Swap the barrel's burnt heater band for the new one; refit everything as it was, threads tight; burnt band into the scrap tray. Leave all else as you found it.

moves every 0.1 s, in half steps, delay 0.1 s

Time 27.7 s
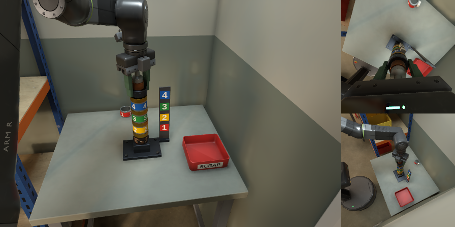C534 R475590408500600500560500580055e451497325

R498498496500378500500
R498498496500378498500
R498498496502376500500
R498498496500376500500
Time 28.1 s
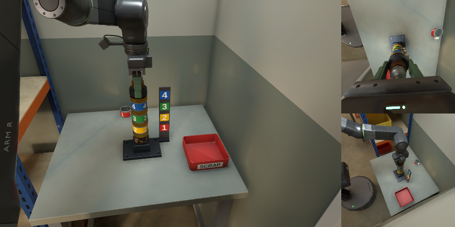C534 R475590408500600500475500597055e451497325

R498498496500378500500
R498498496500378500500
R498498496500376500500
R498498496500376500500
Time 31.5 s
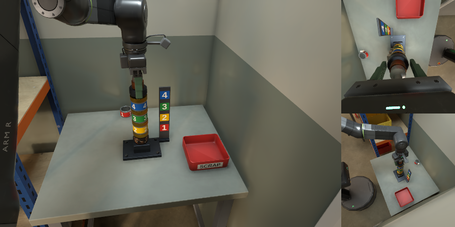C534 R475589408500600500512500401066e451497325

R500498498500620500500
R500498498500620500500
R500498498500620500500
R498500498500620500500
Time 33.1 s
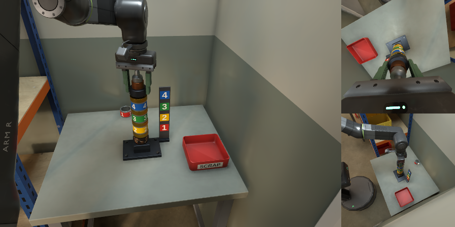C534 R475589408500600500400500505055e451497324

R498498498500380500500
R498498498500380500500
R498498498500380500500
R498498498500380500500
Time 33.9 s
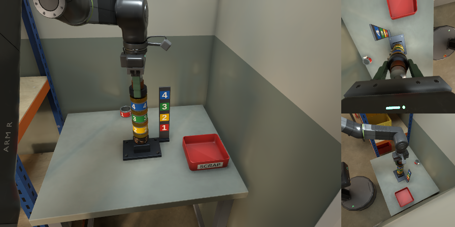C534 R475589408500600500515500401055e451497325

R496498496502380500500
R498498496500380500500
R498496496500406500500
R498494496500452500500
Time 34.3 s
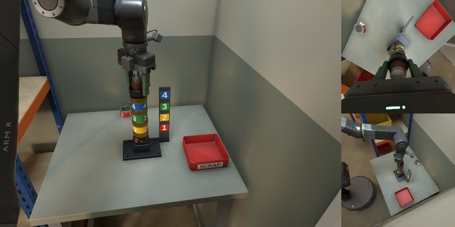C534 R475589408500600500586500450055e451497324

R498488496
R498476496
R498472496
hold
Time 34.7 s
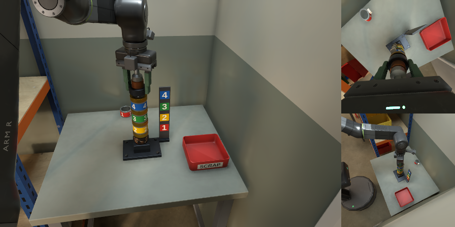C534 R475588408500600500595500469055e451496324

R500488498
hold
hold
hold
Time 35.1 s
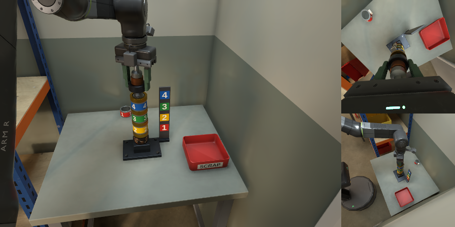C534 R475585408500600500595500469055e451496323

R503474490500510500500
R509458477500522500500
R523468454502548500500
R534496434500576500500
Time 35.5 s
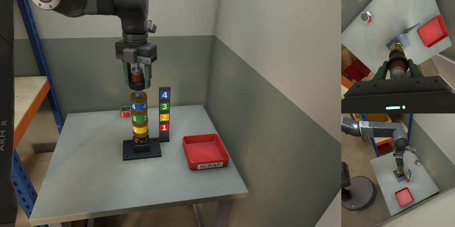C534 R476582406500600500592500461055e452494321

R542518427500594500500
R540530429500602500500
R536542438498604500500
R533548448498604500500
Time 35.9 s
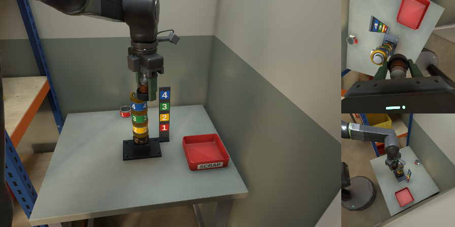C534 R484585392500600501550501414055e455488312

R529558458500606500500
R528564464500606500500
R524568470500604500500
R524570474500604500500
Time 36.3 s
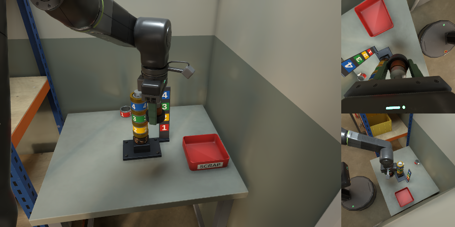C534 R491598383500600500475500403055e459488312

R524570474500606500500
R524572474500606500500
R522572475500606500500
R522572475500606500500
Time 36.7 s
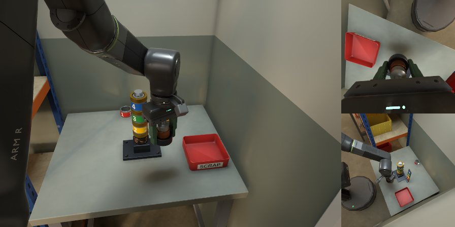C534 R497615378500600500414500449055e463493318

R524570474500606500500
R522572475500604500500
R522574475500600500500
R521576477500592500500
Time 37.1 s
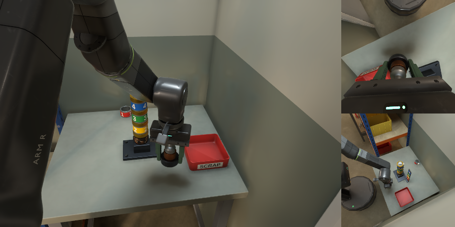C534 R502632373500600500403500525055e469501325

R513570485500562500500
R505560492500532500500
R500540496
R498526498502504500517
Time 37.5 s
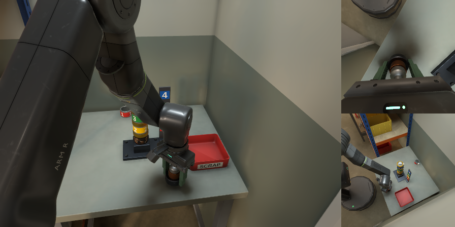C534 R506648369500600500426500567055e474510332

R498510498
hold
hold
hold
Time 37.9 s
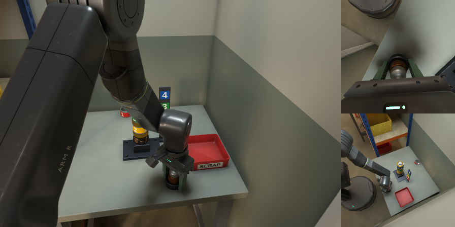C534 R506651369500600500427500568061e475513334

hold
hold
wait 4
R498498500
hold
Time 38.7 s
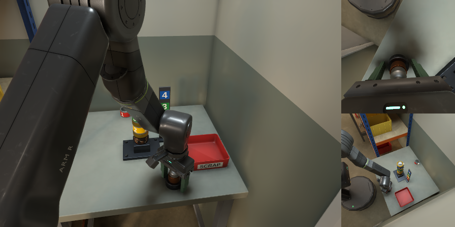C534 R506652369500600501427499568072e475513334

hold
hold
R498466496
R498432498
R494404500498506502500
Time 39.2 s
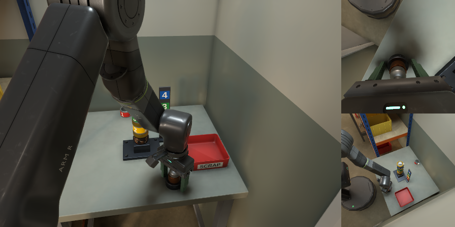C534 R505650370499600500427499568072e475511333

R484398503494516506500
R459416513487542517500
R435442524480568527500
R428466533480582535500
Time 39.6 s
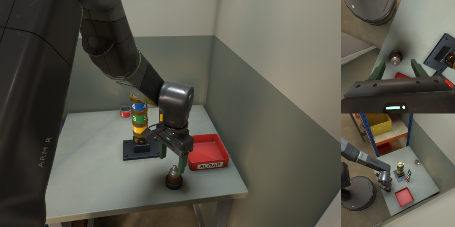C534 R501630371494600497438499578072e470500324

R432478534485586541500
R440486536493586547500
R448490539499586548500
R457494543507586548500
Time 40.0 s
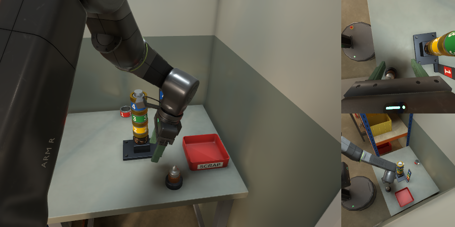C534 R487624378463593499495499600072e472502325

R467496544513586545500
R477498546521586543500
R485500547528584538500
R491504547532578532500
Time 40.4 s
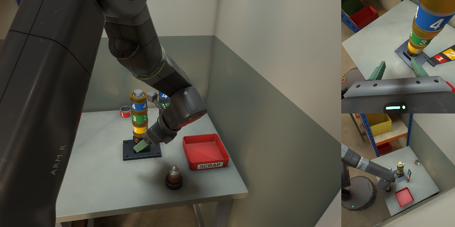C534 R480623388445575536555499584072e479502323

R495506546532572526500
R493512549525556518500
R487518555517538511500
R479520555508520505500
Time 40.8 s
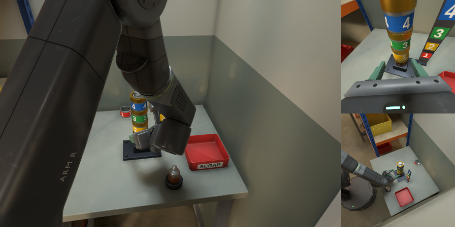C534 R478624399461554575589500546072e484505323

R477522552504508502460
R484516535502502500460
R493506514500500500460
R498498500500500500460
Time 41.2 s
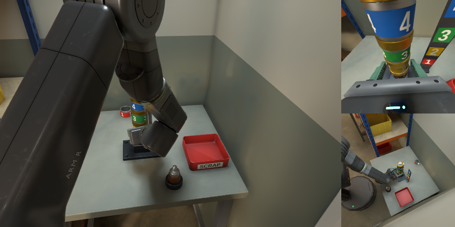C534 R474629410467550580592500538058e482511330

R498498498500500500490
R498498498500500500490
R498498498500500500490
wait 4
R498474498
R498448498
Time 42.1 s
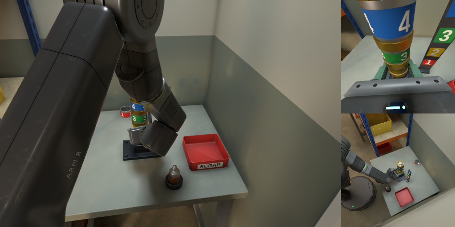C534 R474629410467550580592500538054e482512330

R498420498
R498406498
R498402498
R498406496
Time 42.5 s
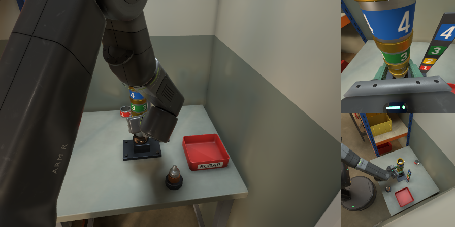C534 R474616410467550580592500538054e477502323

R498408498
R496408498
R498408498
R498412498
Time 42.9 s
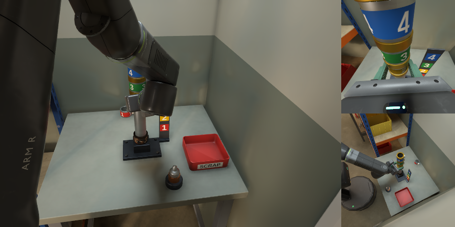C534 R474597410467550580592500538054e470491312

R498424498
R498440498
R498466498
hold
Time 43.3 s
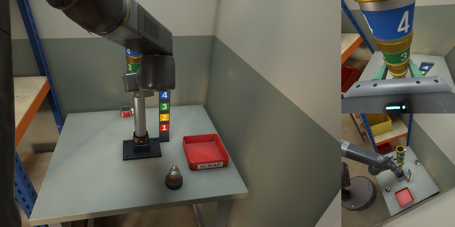C534 R474582410467550580592500538054e465484303

hold
R500494496
hold
R500494496
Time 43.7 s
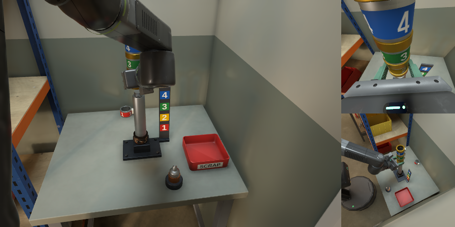C534 R474581410467550580592500538054e465484303

hold
hold
R486492475502502500500
R473490450
R459496428500504500500
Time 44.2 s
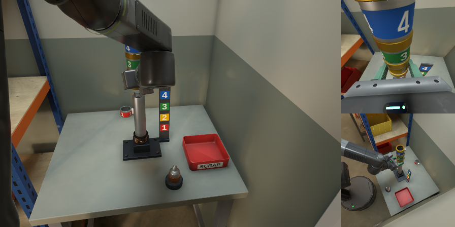C534 R473581409467550580593500538054e464483301

R455514423500504500500
R454540429500504500500
R458564442
R465580458
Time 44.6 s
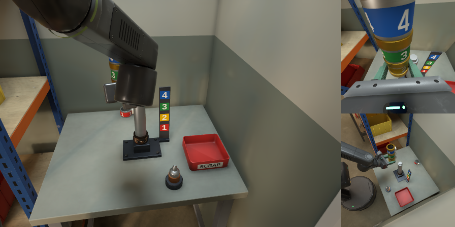C534 R464585394470550581594500535054e461479294

R472588468500498500500
R474592474500496500500
R474592474502496502500
R474592474
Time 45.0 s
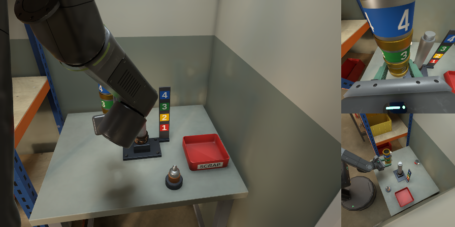C534 R458604387470551580593500536054e467486306

R474592474502498502500
R474592474
R474590476502498500500
R477588477502496500500
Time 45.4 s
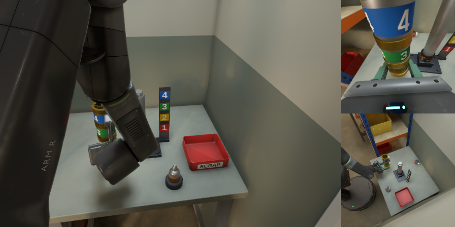C534 R452625382468550580593500537054e476502323

R481584481
R489572487
R495554490
R498536494
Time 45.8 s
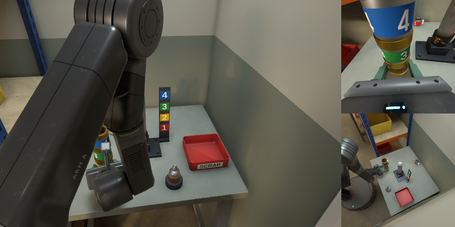C534 R449644379467550580592500538054e482521337

R498524498500500500518
R498510498
R498504498500500500500
hold
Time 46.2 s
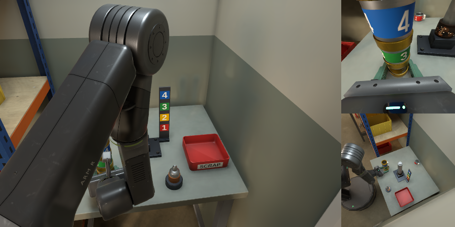C534 R448649378467549580592500538054e484528341

hold
hold
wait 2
R510490471
R523478446
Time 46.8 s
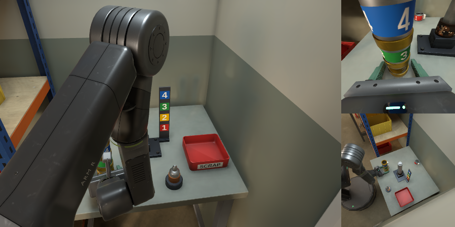C534 R448650378467549580592500538072e484529341

R540462433500498500500
R552450437498494500500
R565442454498492498500
R573438477498492498500
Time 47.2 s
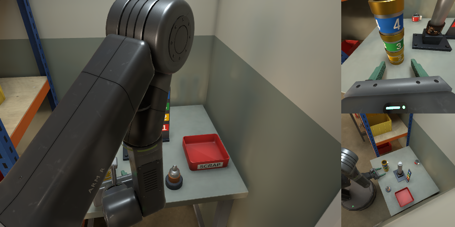C534 R457643366465550579592500540072e494521331

R575440507494492496500
R570448536492494497500
R552466569492500497500
R536486592492506495500
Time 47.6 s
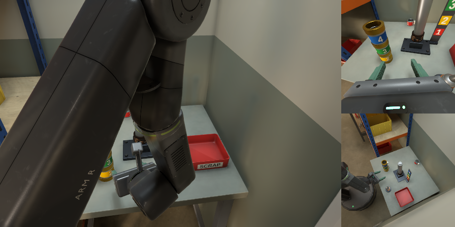C534 R472631367462553575589500545072e494505316

R520498601492508495500
R514502601492508495500
R506506594494506496500
R499510584496506498500
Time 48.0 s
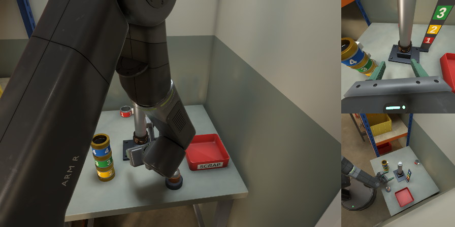C534 R478630387467559573591500541072e485504321

R490514571498504498500
R484516559
R479516551
R481516543
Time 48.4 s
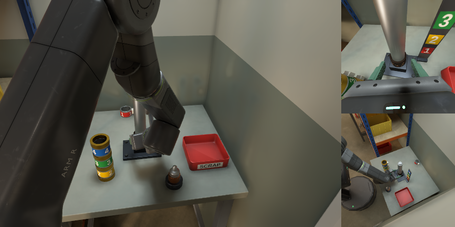C534 R477633404469561573592500539072e480509328

R486508525
hold
hold
R500496498500502500460
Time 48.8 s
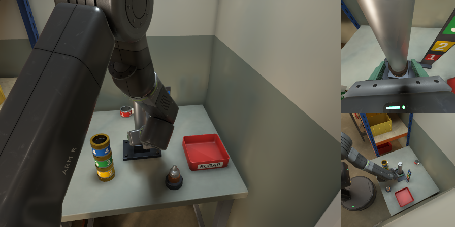C534 R474635410469561573592500539072e478512332

R498498498500500500460
R498498498500500500460
hold
R498498498500500500460
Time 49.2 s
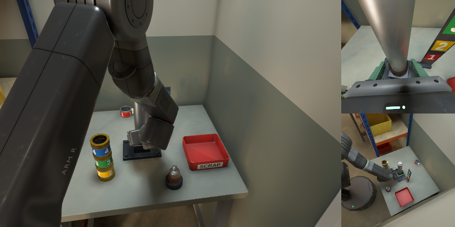C534 R474635410469561573592500539064e478512332

R498498498500500500490
R498498498500500500490
R498498498500500500490
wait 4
R498468498
R498436498
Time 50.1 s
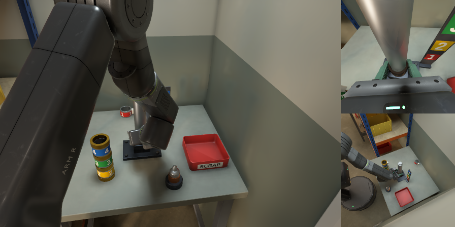C534 R474635410470561573592500538050e478512332

R498406496
R498394498
R498388498
R498388498
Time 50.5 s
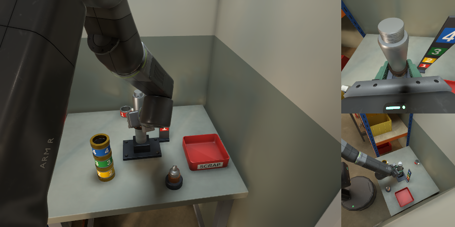C534 R474615410469561573592501539050e472500323

R498388498
R498390498
R498390496
R502394496
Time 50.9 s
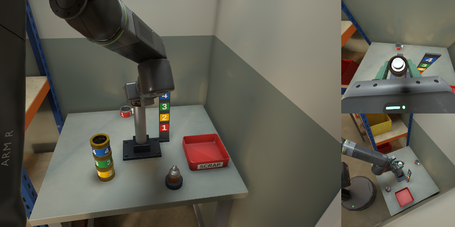C534 R474592410469561573592501538050e465488310

R520420495500502498500
R544452495498506498500
R574488495496512498500
R596514492496514498500
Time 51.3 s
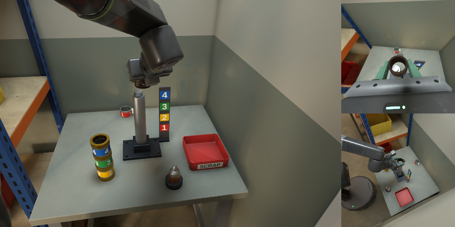C534 R481577409472563573593500536050e462482301

R604534490494514498500
R599546488494514498500
R591558488496514496500
R582568491496512496500
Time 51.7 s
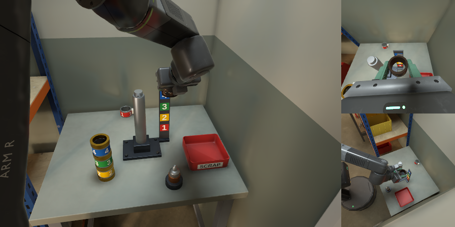C534 R503585407480566572597501526050e471486304

R572578492496510498500
R566586492496508500500
R560588492498506500500
R558588492498506498500
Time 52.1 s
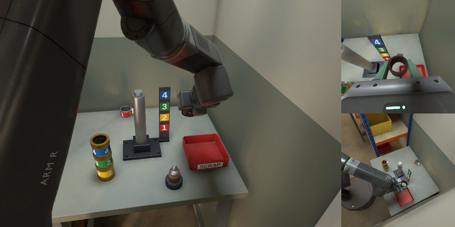C534 R518603406485569571598501519050e482495312

R558588490498508498500
R556586493498506498500
R548574493498506498500
R536554494
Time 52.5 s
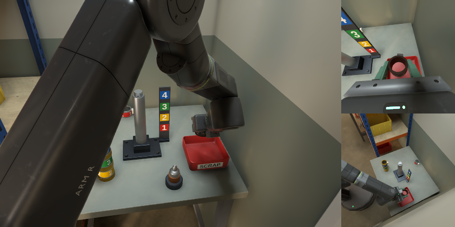C534 R531623405489570571599500515050e493507319

R518528495
hold
hold
R498496498
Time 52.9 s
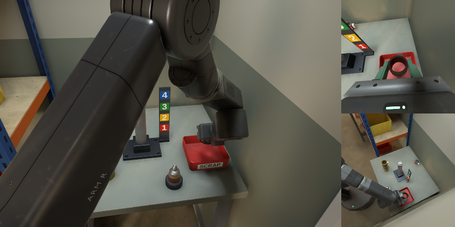C534 R534628405490570571599500514050e498513321

hold
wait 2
R498516498
R496534496
R496550496500502500500
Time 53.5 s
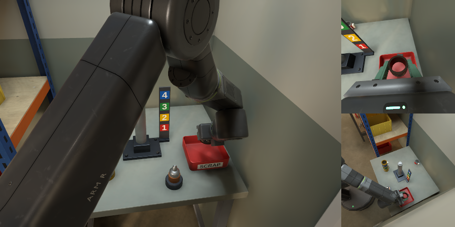C534 R534630405490570571599500514050e498514322

R496554498
R496548498
R496536498
R498526496
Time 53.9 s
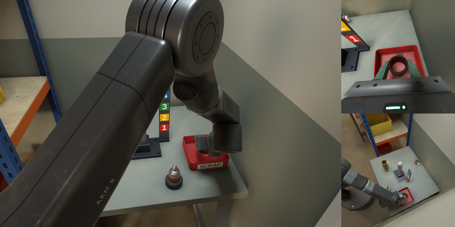C534 R534641405491570570599500513050e501521326

R498522496500500500516
R500512498
hold
hold
